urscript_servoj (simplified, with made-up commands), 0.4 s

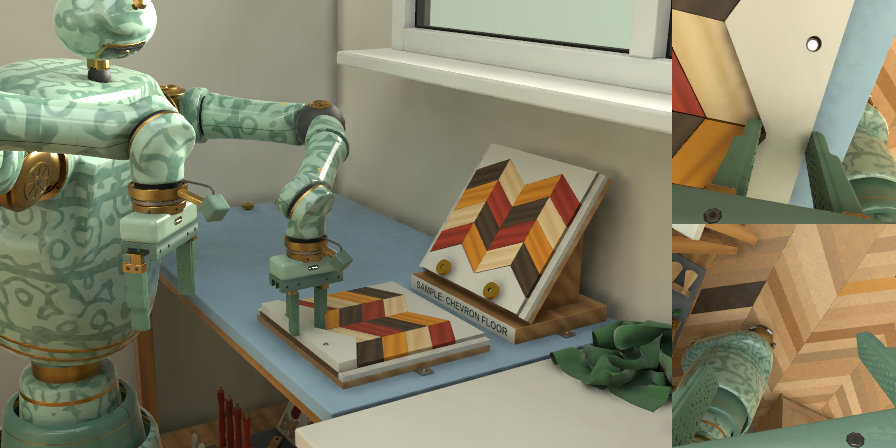R joints -4 115 21 118 142 -98 64, 417 -382 215, 0 0 -100, 0 -100 0, 110. L joints 102 8 -104 90 117 -92 -114, 476 -18 45, 0 0 -100, -69 -72 0, 36. Torso joints 233. Base. Camera 925 -1315 628, -28 92 -29, 96 29 0
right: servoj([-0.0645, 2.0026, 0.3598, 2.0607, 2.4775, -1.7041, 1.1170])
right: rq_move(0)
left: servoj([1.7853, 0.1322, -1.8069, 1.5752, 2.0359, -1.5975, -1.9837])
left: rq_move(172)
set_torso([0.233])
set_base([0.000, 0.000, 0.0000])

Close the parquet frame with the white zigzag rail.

left: servoj([1.7751, 0.1302, -1.8094, 1.5697, 2.0238, -1.5920, -1.9856])
left: rq_move(137)
